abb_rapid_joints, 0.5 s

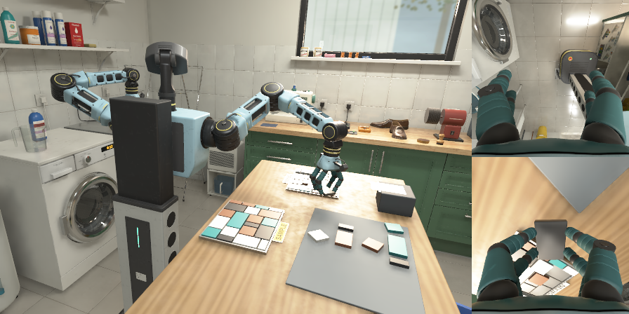R joints 120 17 92 108 65 72 -71, 173 -613 61, -1 3 -100, -64 76 2, 40, tips 19 -27 130, 19 29 131, -19 29 131, -19 -28 130. L joints 37 121 -12 128 -53 96 -63, 300 349 200, -1 1 -100, 0 -100 -1, 112, tips 19 66 131, 19 -66 131, -19 -66 131, -19 66 131. Torso joints 638. Base. Camera -899 -647 522, 89 33 -32, 36 -93 3
T_ROB_R: MoveAbsJ [120.2,17.1,92.0,108.2,64.5,72.4,-70.5], vmax, fine, tool0;
T_ROB_R: g_MoveTo 40.0;
T_ROB_R: Set_thumb [18.7,-27.2,130.4];
T_ROB_R: Set_index [18.6,29.0,130.8];
T_ROB_R: Set_middle [-18.6,28.8,130.7];
T_ROB_R: Set_ring [-18.6,-27.5,130.5];
T_ROB_L: MoveAbsJ [37.1,121.1,-11.8,128.2,-52.8,95.5,-63.2], vmax, fine, tool0;
T_ROB_L: g_MoveTo 111.7;
T_ROB_L: Set_thumb [18.6,66.1,131.0];
T_ROB_L: Set_index [18.6,-66.1,131.1];
T_ROB_L: Set_middle [-18.6,-66.1,131.1];
T_ROB_L: Set_ring [-18.6,66.1,131.0];
Set_torso [637.8];
Set_base [0.0,0.0,0.0];

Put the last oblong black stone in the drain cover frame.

T_ROB_R: MoveAbsJ [114.2,-2.9,99.0,111.9,69.9,76.8,-34.9], vmax, fine, tool0;
T_ROB_R: g_MoveTo 25.2;
T_ROB_R: Set_thumb [18.7,-12.3,126.7];
T_ROB_R: Set_index [18.6,3.9,123.1];
T_ROB_R: Set_middle [-18.6,4.6,123.9];
T_ROB_R: Set_ring [-18.6,-4.8,123.8];
T_ROB_L: MoveAbsJ [37.3,121.2,-11.9,128.3,-52.6,95.5,-63.1], vmax, fine, tool0;
Set_base [-0.2,0.1,0.0];
